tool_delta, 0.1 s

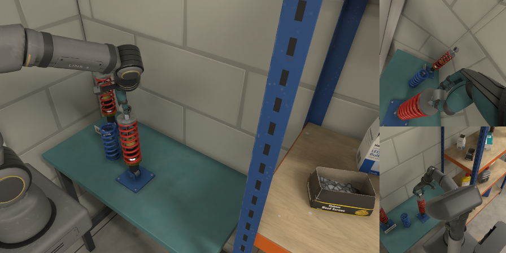R -184 478 694, 0 100 -1, -35 1 94, 20, tips 11 23 104, 18 52 105, 4 59 105. Base. Camera 785, 1 62 79, 100 -1 0

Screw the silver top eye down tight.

R499501500499500553485t506533485i499479490m500487496 B500500500
